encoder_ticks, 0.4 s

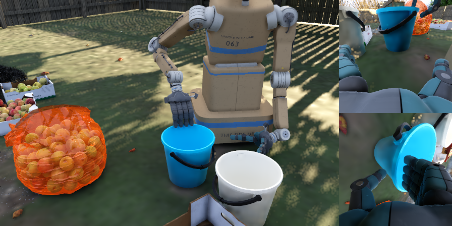R joints -20 40 129 20 -38 17, 403 -357 253, 62 9 -78, 77 11 63, 48, tips 0 -41 180, 43 33 184, 14 33 184, -14 33 184, -43 33 184. L joints 28 4 35 112 -73 -58, 432 -14 99, 34 -94 -7, -94 -34 -2, 156, tips 0 123 161, 43 -122 166, 14 -122 166, -14 -122 166, -43 -122 166. Torso joints 25. Camera 1756 -476 984, -90 3 -44, 5 100 -2
1820,2505,3517,2276,1613,2245,48,0,-41,180,43,33,184,14,33,184,-14,33,184,-43,33,184,2366,2090,2441,3327,1222,1383,156,0,123,161,43,-122,166,14,-122,166,-14,-122,166,-43,-122,166,25

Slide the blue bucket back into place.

1652,2533,3598,2215,1718,2293,109,0,-74,180,43,66,184,14,66,184,-14,66,184,-43,66,184,2366,2090,2442,3327,1223,1383,156,0,123,161,43,-121,166,14,-121,166,-14,-121,166,-43,-121,166,25
